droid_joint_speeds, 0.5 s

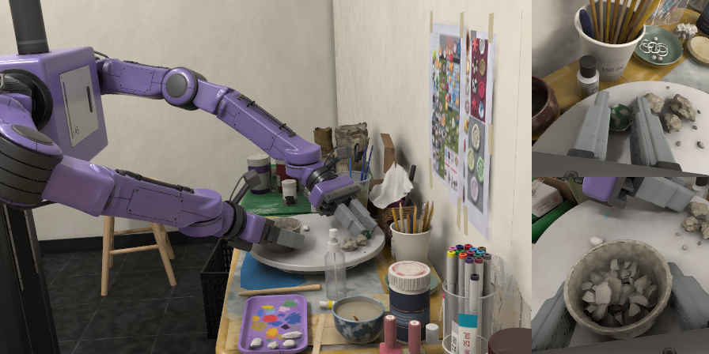R joints 78 68 69 115 -9 14 79, 539 -168 65, 67 56 -48, 64 -77 0, 81. L joints 88 -20 18 32 64 -19 93, 705 -148 60, 52 -66 -55, -78 -62 0, 24. Torso joints 629. Camera 544 -1257 503, -2 96 -28, 100 0 -8

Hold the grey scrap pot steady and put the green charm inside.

[0.00, 0.00, 0.00, 0.00, 0.00, 0.00, 0.00, 0.16, 0.52, 0.18, 0.28, 0.65, 0.08, 0.15, -0.25, 0.78, 0.000]
